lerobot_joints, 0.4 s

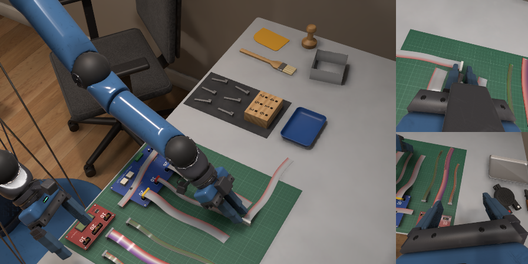R joints 1 -2 130 0 -83 163, 534 -223 938, 71 -1 -71, 19 -96 20, 94. L joints -16 46 37 -15 -39 21, 812 51 832, 70 -3 -71, -4 -100 0, 20. Torso joints 631. Camera 1088 -629 1946, -33 59 -74, 89 45 -4
{"right_j1.pos": 1.0, "right_j2.pos": -2.2, "right_j3.pos": 130.1, "right_j4.pos": 0.4, "right_j5.pos": -83.0, "right_j6.pos": 163.0, "right_grip.pos": 100, "left_j1.pos": -15.5, "left_j2.pos": 46.0, "left_j3.pos": 36.5, "left_j4.pos": -15.0, "left_j5.pos": -39.5, "left_j6.pos": 21.1, "left_grip.pos": 21, "t1.pos": 630.8}

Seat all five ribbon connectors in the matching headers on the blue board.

{"right_j1.pos": 1.0, "right_j2.pos": -2.3, "right_j3.pos": 130.1, "right_j4.pos": 0.3, "right_j5.pos": -82.9, "right_j6.pos": 163.0, "right_grip.pos": 100, "left_j1.pos": -15.0, "left_j2.pos": 46.6, "left_j3.pos": 34.8, "left_j4.pos": -13.2, "left_j5.pos": -37.8, "left_j6.pos": 18.5, "left_grip.pos": 21, "t1.pos": 631.0}
